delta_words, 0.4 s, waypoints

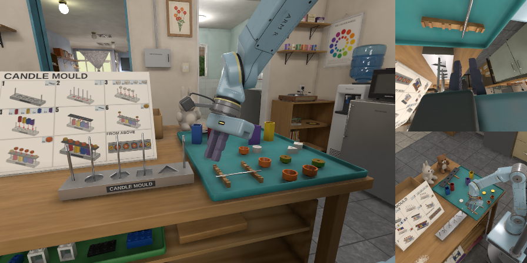R 28 157 405, -32 92 -23, 58 0 -81, 14. Base. Camera 232, 0 25 97, 100 1 0

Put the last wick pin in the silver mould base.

R right 52 down 17 away 14 tipnear 9 cw 21 tipleft 19 B500500500
